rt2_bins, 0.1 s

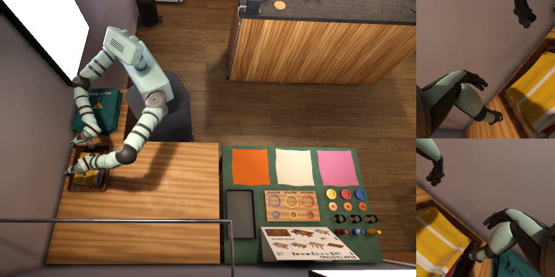R 528 96 190, 21 7 -98, 85 -51 14, 61, tips 12 3 105, 18 76 106, 3 77 105. L 610 241 190, 20 8 -98, -85 51 -14, 61, tips 12 -3 104, 18 -76 105, 3 -76 105. Base. Camera 181 850 1495, -23 -29 -93, -84 54 4

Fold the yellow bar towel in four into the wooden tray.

0 121 131 133 127 128 132 46 128 128 128 128 128 128 128 128 128 117 134 133 127 128 132 48 128 128 128 128 128 128 128 128 128 128 128 128
